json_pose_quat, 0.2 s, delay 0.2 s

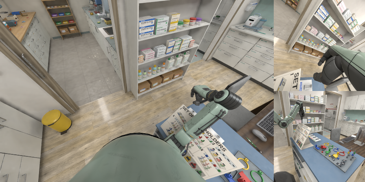R 510 -382 327, 14 -10 -99, 99 1 14, 18, tips 19 30 149, 20 81 150, 8 52 90, -13 48 80. Base. Camera 107 2 885, 64 2 -77, 3 -100 0
{"arm": {"position": [0.510, -0.382, 0.327], "rotation": [0.085, 0.704, 0.705, 0.012], "gripper": 0.018, "thumb": [0.019, 0.030, 0.149], "index": [0.020, 0.081, 0.150], "middle": [0.008, 0.052, 0.090], "ring": [-0.013, 0.048, 0.080]}, "base": [0.000, 0.000, 0.000]}

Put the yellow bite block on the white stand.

{"arm": {"position": [0.509, -0.382, 0.327], "index": [0.020, 0.082, 0.150], "middle": [0.008, 0.052, 0.091], "ring": [-0.014, 0.048, 0.081]}, "base": [0.017, -0.002, -0.208]}
